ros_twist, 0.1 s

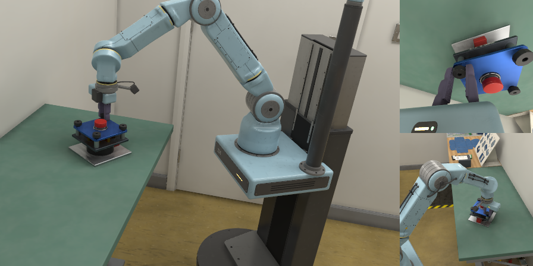R 608 -29 96, 0 0 -100, -37 93 0, 23. Base. Camera 824 1254 692, -35 -83 -44, -93 34 11

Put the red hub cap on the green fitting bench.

twist: {linear: {x: 0.004, y: 0.007, z: 0.000}, angular: {x: 0.00, y: -0.03, z: -0.02}}
gripper: {position: 0.033}
cmd_vel: {linear: {x: 0.000, y: 0.000}, angular: {z: 0.00}}
